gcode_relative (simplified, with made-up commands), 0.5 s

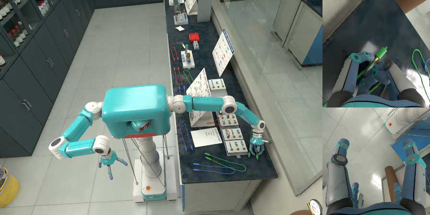R 401 -120 1186, 0 0 -100, 0 100 0, 126, tips 0 -73 123, 72 0 123, 0 72 123, -72 0 123. L 227 801 862, 62 -6 -78, 78 -5 63, 0, tips 0 -16 97, 14 0 122, 0 16 73, -14 0 123. Base. Camera 942 216 2226, -67 -4 -74, 4 100 -8

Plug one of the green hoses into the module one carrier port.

T2 G91 G1 X1.8 Y-0.6 Z0.7
